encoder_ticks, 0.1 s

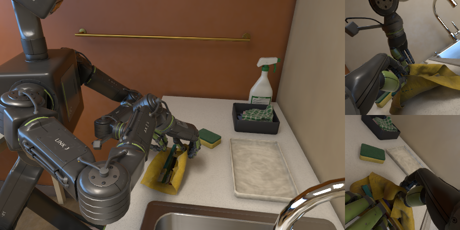R joints 75 49 -78 127 44 -78 73, 464 -123 992, 9 8 -99, 99 13 10, 0, tips 16 45 122, 22 58 125, 4 55 124, -12 52 122, -27 55 109. L joints 50 14 -99 125 -41 -89 82, 385 -97 986, 73 -30 -61, -56 23 -79, 0, tips 16 -46 122, 22 -58 125, 4 -54 124, -13 -52 122, -27 -53 109. Torso joints 440. Base. Camera 341 -809 1483, 10 88 -46, 99 -11 0
2904,2604,1158,3493,2544,1162,2873,0,16,45,122,22,58,125,4,55,124,-12,52,122,-27,55,109,2620,2211,925,3474,1578,1038,2983,0,16,-46,122,22,-58,125,4,-54,124,-13,-52,122,-27,-53,109,440,0,0,2048

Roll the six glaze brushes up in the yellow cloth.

2904,2604,1158,3493,2544,1162,2873,0,18,62,113,20,45,120,4,52,122,-12,53,122,-27,54,109,2620,2211,925,3474,1578,1038,2983,0,17,-59,115,20,-46,121,5,-51,123,-13,-52,122,-27,-53,109,440,0,0,2048
